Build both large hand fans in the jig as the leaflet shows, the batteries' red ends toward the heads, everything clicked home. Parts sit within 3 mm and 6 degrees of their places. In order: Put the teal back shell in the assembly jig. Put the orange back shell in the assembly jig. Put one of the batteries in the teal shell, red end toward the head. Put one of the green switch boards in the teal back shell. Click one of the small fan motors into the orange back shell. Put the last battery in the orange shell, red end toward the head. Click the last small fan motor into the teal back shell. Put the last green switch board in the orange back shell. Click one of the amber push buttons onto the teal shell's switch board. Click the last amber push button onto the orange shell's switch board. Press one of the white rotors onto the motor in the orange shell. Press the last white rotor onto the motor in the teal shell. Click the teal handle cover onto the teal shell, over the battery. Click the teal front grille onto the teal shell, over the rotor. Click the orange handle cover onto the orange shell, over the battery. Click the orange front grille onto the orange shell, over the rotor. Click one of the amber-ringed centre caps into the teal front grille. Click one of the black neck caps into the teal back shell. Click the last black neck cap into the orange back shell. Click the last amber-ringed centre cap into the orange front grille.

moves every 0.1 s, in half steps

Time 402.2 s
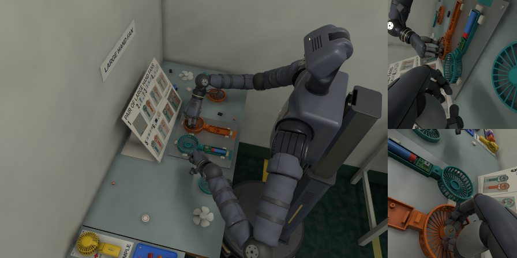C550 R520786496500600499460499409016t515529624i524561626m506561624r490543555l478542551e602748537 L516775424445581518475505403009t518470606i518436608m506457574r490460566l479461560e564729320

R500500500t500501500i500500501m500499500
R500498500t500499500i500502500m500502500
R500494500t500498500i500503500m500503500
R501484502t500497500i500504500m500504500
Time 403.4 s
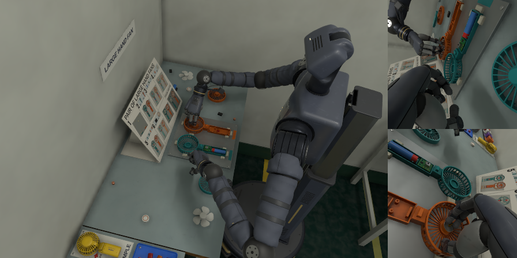C550 R521784499499600499460498409025t515526625i524566625m506565624r490541563l478540557e604747539 L516774424445581518475505403009t518470606i518436608m506457574r490460566l479461560e564729320

R501532504m500503501
R501532504i500502501r500500502l501500501
R502530506i500503501
R502518506i500505502m501504502l500500501
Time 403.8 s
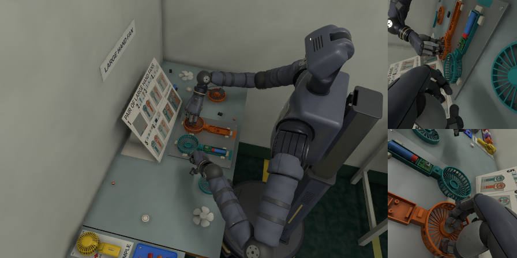C550 R521784499499600498460498409024t515526625i524564624m506565624r490541565l479540558e604748539 L516775424445581518475505403009t518470606i518436608m506457574r490460566l479461560e564729320

R502508506m501505502l500499501
R501506504i500505502
hold
Ri500504501
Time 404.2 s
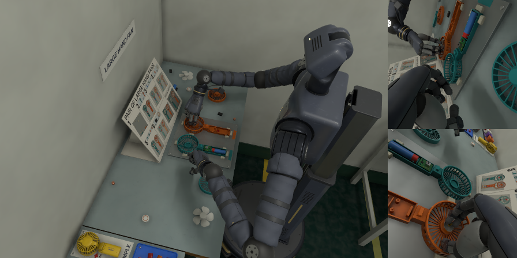C550 R521784499500600499460499409027t515526625i524567626m507568625r490541566l478539559e604747540 L516775424445581518475505403009t518470606i518436608m506457574r490460566l479461560e564729320

Rm500502501
R500508500
R500502500m500501501
R500494500
R500482500
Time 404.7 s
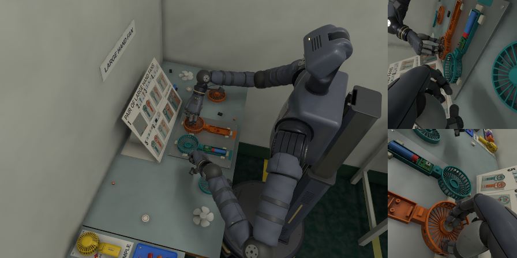C550 R521783499500600500460500409029t515526625i524570626m507569626r490541566l478539559e604747540 L516775424445582518475505403009t518470606i518436608m506457574r490460566l479461560e564729320

R500472500i500499500m500499500
R501464502i500497499m500498499
R503460510r500499500
R507454531
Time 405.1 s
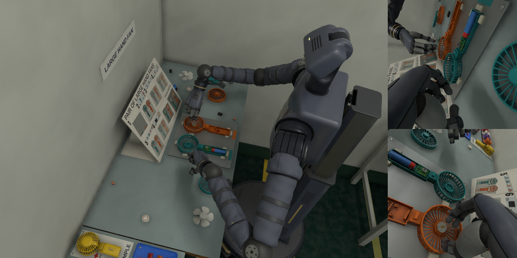C550 R522776500500600500460500409027t515526625i524568626m507568626r490541566l478539559e603745542 L516775424445582518475505403009t518470606i518436608m506457574r490460566l479461560e564729320

R512450555
R516452570
R518458576
R516464579
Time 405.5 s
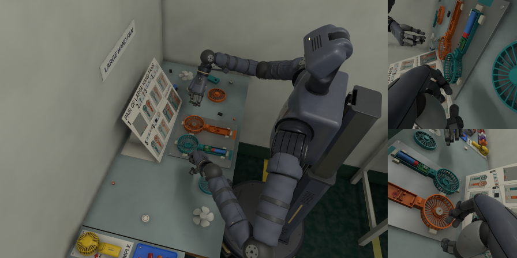C550 R525764517500600500459500409026t515526625i524567625m507568625r490540566l478539559e606739549 L516775424445582518475505403009t518470606i518436608m506457574r490460566l479461560e564729320

R515468575
R513474559
R510482541
R504490522
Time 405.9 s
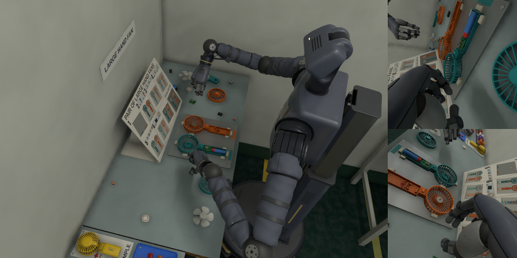C550 R528759528500600500459500409026t515526625i524567625m507568625r490540566l478539559e609735554 L516775424445582518475505403009t518470606i518436608m506457574r490460566l479461560e564729320

hold
hold
hold
R500496500 L500496500
R500482500e500482500 L500482500e500484500
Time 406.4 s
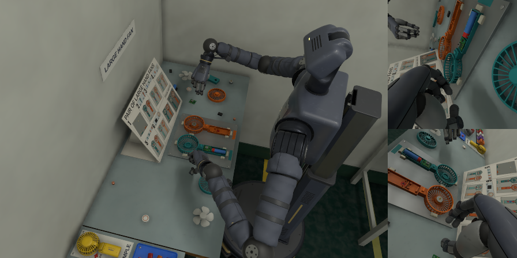C550 R528759529500600500460500409026t515526625i524567625m507568625r490540566l478539559e609734554 L516774424445582518475505403009t518470606i518436608m506457574r490460566l479461560e564729320

R500466500e500466500 L500466500e500466500
R502456499e500458500 L500456500e500458500
R502454499e500458500 L500454500e498458501
R500458500e500460500 L500458500e500460500
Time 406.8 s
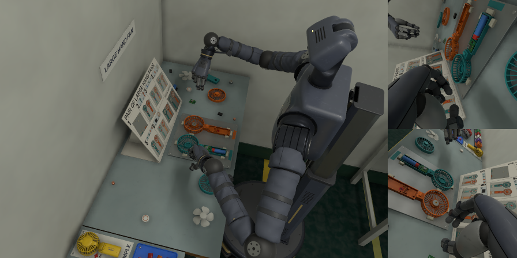C550 R528749529500600500460500409026t515526625i524567625m507568625r490540566l478539559e609726554 L516765424445582518475505403009t518470606i518436608m506457574r490460566l479461560e564721320

R500472500e501466498 L500472500e502466501
R500490500e501482498
hold
hold
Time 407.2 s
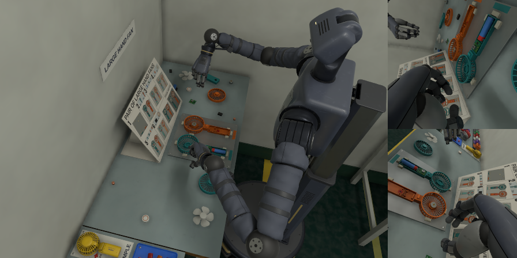C550 R528746529500600500459500409026t515526625i524567625m507568625r490540566l478539559e609721554 L516762424445582518475505403009t518470606i518436608m506457574r490460566l479461560e564716320

L500498500
hold
hold
Le521528509
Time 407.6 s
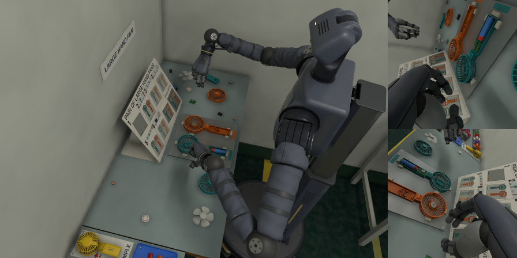C550 R528746529500600500460500409026t515526625i524567625m507568625r490540566l478539559e609721554 L516762424445582518475505403009t518470606i518436608m506457574r490460566l479461560e564716320

Le541552519
Le549560527
Le550560536
Le551562541
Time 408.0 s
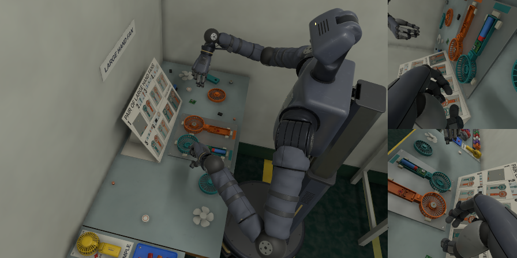C550 R528746529500600500460500409026t515526625i524567625m507568625r490540566l478539559e609721554 L516762424445581518475505403009t518470606i518436608m506457574r490460566l479461560e574728325

Le552562550
Le549560557
Le547556562
Le545552568
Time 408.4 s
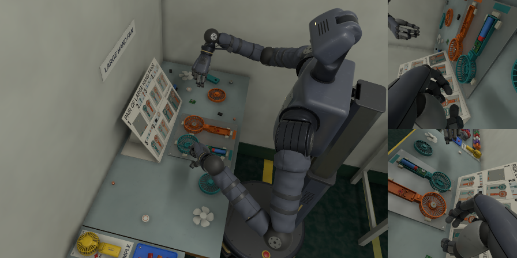C550 R528746529500600500460500409026t515526625i524567625m507568625r490540566l478539559e609721554 L516762424445582518475505403009t518470606i518436608m506457574r490460566l479461560e586741337

Le542550575
Le538546581
Le534540584
Le524528568
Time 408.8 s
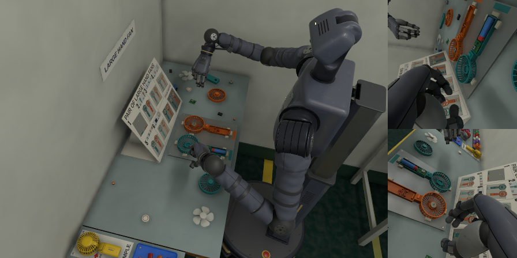C550 R528746529500600500460500409026t515526625i524567625m507568625r490540566l478539559e609721554 L516762424445581518475505403009t518470606i518436608m506457574r490460566l479461560e595751354

hold
hold
hold
Rt500499500i500503501m500499499
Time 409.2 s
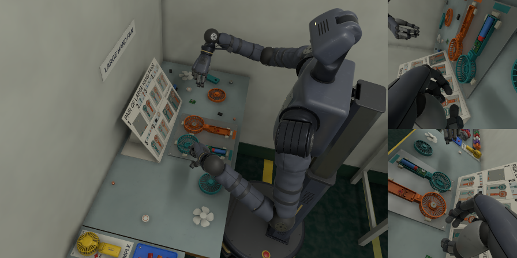C550 R528746529500600500460500409026t515526625i524567625m507568625r490540566l478539559e609721554 L516762424445582518475505403009t518470606i518436608m506457574r490460566l479461560e596753358

Rt500490501i499513502m499489492
Rt500476502i497526502m498478475
Rt500468499i494531498m499479461
Rt500473497i494523496m500490466
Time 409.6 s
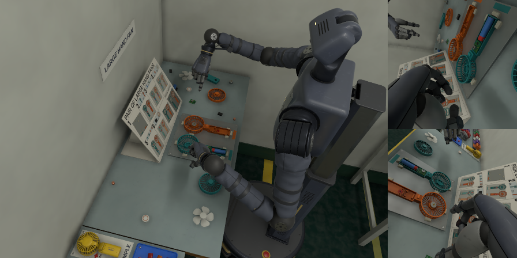C550 R528746529500600500460500409057t515499626i519598627m505544591r490540566l478539559e609721554 L516762424445582518475505403009t518470606i518436608m506457574r490460566l479461560e596753358

Ri497512496m501498477
Ri497506498m501498491
Rm501500494
hold
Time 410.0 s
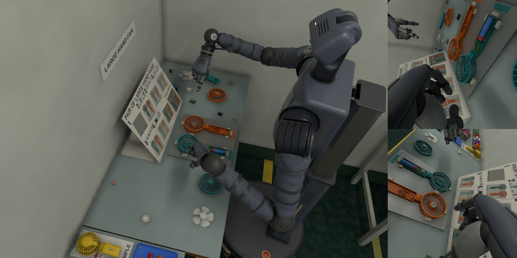C550 R528746529500600500460500409071t515488623i516604624m506543575r490540566l478539559e609721554 L516762424445582518475505403009t518470606i518436608m506457574r490460566l479461560e596753358

R499502504501500502500t500509501i499495501m500501498 L496500499500498500500t500502500i500499500
R497510520504498507500i499488501 L478504496499492498500
R494522537506496515500t500508501 L454510492499486496500t500501500
R487536556509494524500t500506500i500499499 L428516489500480492500e454510528
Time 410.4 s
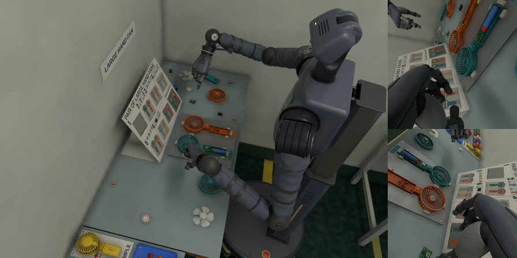C550 R527748533494600503461500408056t515497624i515593626m506544574r490540566l478539559e611722555 L511763423445582514481505402011t518472606i518435608m506457574r490460566l479461560e593754360

R482544568511492530500t500502500i500502500 L411520488500476492500e443510535
R474548568511492530500t500508501i500494501m500500499 L407522487500472492500e439508534
R464548562511492532500t500501500i500499500m500499500 L404522484500472492500e437504535
R455546554511492532500t500508501i500493501m500500499r500500499 L403520482500472492500e437500535
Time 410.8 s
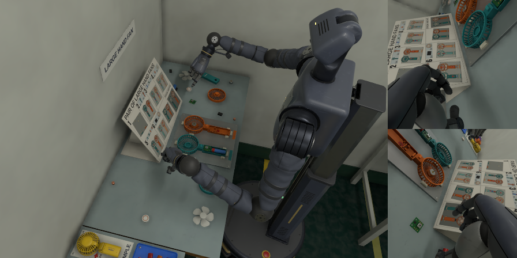C550 R521759548471595510467499406049t515503625i515591626m506543574r490540566l478539559e615724554 L490768420450586504501505400011t518472606i518435608m506457574r490460566l479461560e579755367

R447546548511492532500t501515500i501486501m500500497r500500497l501501498 L404520484500472492500e437496533
R439546542511492532500t501519499i501481500m500500497l501501497 L404522484500472494500e437494533
R435544535511492532500t500493499i500508499m500500502r500500502l500500501 L404522484502472493500e435490535
R431542526510492535500t499485499i499514498m500500503r500500502l500500502 L404520484502472493500
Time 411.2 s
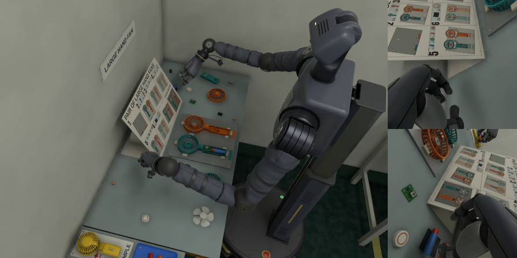C550 R507768558449585514473500404030t516516625i515579627m506543572r490540564l479540557e609727550 L469773416456589494523505403011t518472606i518435608m506457574r490460566l479461560e565754375

R429538520509492533500i500513499r500500502 L402520484502472493500
R440530515508494527500l500500501 L404522484502472493500
R457522510505496519500t500498500i500501500 L403522482502472493500
R478512504503498510500 L403520482502472493500
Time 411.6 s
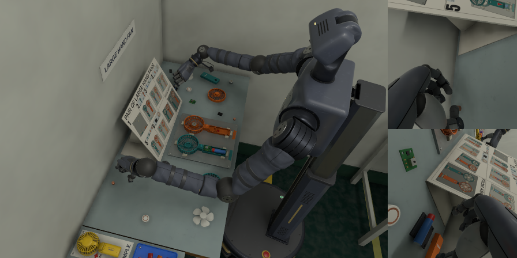C550 R493776562432571516477500403052t515501624i515592626m506543574r490540566l478539560e597727543 L445778412465593487546505411011t518472606i518435608m506457574r490460566l479461560e549748382

L410518484503474495500
L428514487503478497500
L449510490503484497500
L474504495502492499500
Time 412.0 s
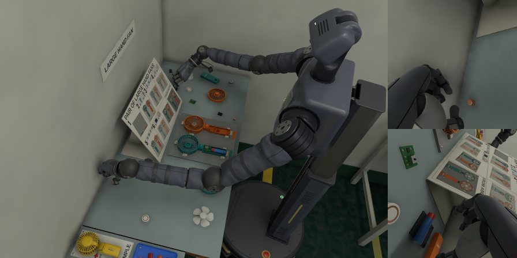C550 R493776562431571516477500403052t515501624i515592626m506543574r490540566l478539560e596726543 L431781410470594484558505419011t518472606i518435608m506457574r490460566l479461560e535738387

hold
hold
L502500499
R500502500
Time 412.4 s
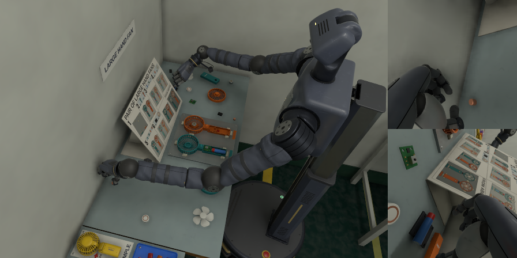C550 R493775562431571516477500403052t515501624i515592626m506543574r490540566l478539560e596726543 L431781410470594484558505419011t518472606i518435608m506457574r490460566l479461560e535738387

R500520500
R500536500
R501544502
R500544500
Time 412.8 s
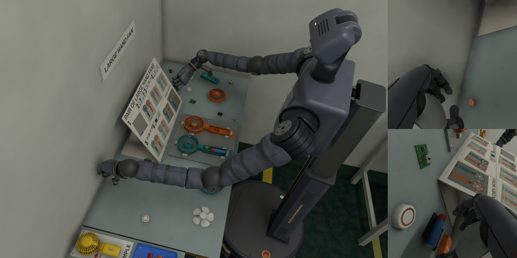C550 R493784562431571516477500403052t515501624i515592626m506543574r490540566l478539560e593726541 L430781410470594484558505419011t518472606i518435608m506457574r490460566l479461560e535738387

R500534500
R500524500
hold
R500502500
